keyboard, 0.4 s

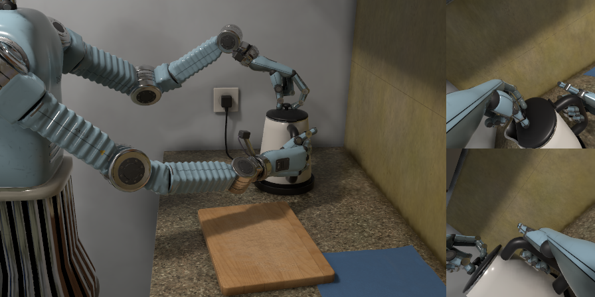R 193 480 1304, -4 0 100, 100 0 4, 0, tips 66 134 67, 23 76 79, 5 77 81, -12 72 75, -31 79 82. L 181 395 1384, 1 99 -14, -100 0 -8, 24, tips 17 -69 128, 26 -110 127, 7 -110 127, -9 -63 71, -21 -61 63. Camera 635, 0 36 93, 100 0 0

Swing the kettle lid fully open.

R> index 0 0 3 middle 0 1 2 ring 0 1 1 little 0 -1 -1 L> x7 thumb -1 1 0 index 0 5 0 middle 0 4 0
